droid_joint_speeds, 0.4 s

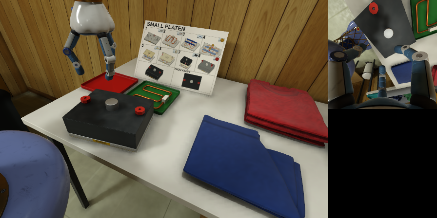R joints 10 8 18 123 -4 49 63, 412 36 233, 1 -1 -100, 60 -80 1, 69, tips 0 -49 147, 34 20 147, -34 20 147. Torso joints 578. Camera 109 -271 416, 74 30 -60, 42 -90 7

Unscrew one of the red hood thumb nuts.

[-0.68, 0.44, -0.24, -0.06, -0.10, -0.36, 2.47, 0.68, 0.000, 0.040, -0.002, -0.008, -0.005, -0.002, 0.006, -0.006, -0.002, 0.000]
